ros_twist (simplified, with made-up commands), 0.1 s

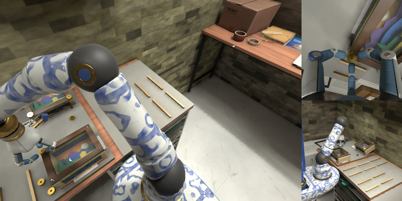R 426 294 102, 0 0 -100, -100 4 0, 31, tips 0 -24 132, 21 12 132, -20 11 132. Base. Camera 0 103 663, 50 -40 -77, -63 -78 0

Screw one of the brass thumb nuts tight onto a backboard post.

twist: {linear: {x: -0.003, y: 0.001, z: -0.003}, angular: {x: -0.01, y: 0.00, z: 2.09}}
gripper: {position: 0.031}
thumb: {thumb_x: 0.000, thumb_y: 0.000, thumb_z: 0.000}
index: {index_x: 0.000, index_y: 0.000, index_z: 0.000}
middle: {middle_x: 0.000, middle_y: 0.000, middle_z: 0.000}
cmd_vel: {linear: {x: 0.000, y: 0.000}, angular: {z: 0.00}}
